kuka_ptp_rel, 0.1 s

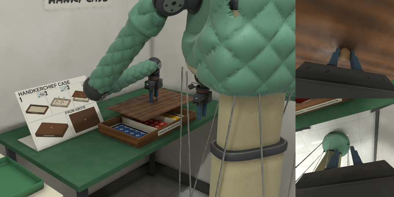R joints 6 33 -59 130 22 -103 38, 348 -63 112, 0 0 -100, 50 -87 0, 35. L joints 33 28 -57 98 41 -94 83, 680 77 109, 1 1 -100, 49 -87 0, 31. Torso joints 945. Base. Camera -1038 705 726, 90 -31 -32, -33 -94 -1

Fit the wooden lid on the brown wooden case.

L: PTP_REL {A1 -1.39, A2 1.65, A3 -0.05, A4 2.45, A5 -0.22, A6 0.14, A7 0.81}
L: GRIP(21.5)
